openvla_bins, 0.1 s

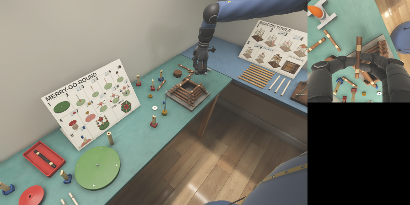R 276 -198 1104, -1 69 73, 19 72 -67, 7, tips 0 -17 159, 15 12 160, -15 12 160. Base. Camera 783, 1 -69 -72

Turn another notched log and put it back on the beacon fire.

120 136 121 127 148 148 0 128 128 128 128 128 128 128 128 128 128 128 128
